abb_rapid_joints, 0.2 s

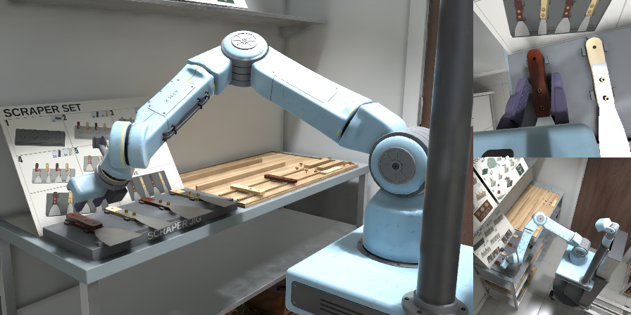R joints -1 61 62 105 90 -83 138, 589 320 76, 71 -2 -71, -2 -100 1, 32. Torso joints 523. Base. Camera -248 843 363, 64 -74 -20, -76 -65 0
MoveAbsJ [-0.7,60.6,61.8,104.8,90.3,-82.5,137.9], vmax, fine, tool0;
g_MoveTo 31.6;
Set_torso [522.7];
Set_base [0.0,0.0,0.0];

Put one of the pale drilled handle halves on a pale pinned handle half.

MoveAbsJ [6.6,57.8,63.2,112.3,87.9,-80.4,138.8], vmax, fine, tool0;
Set_base [0.0,0.1,0.0];
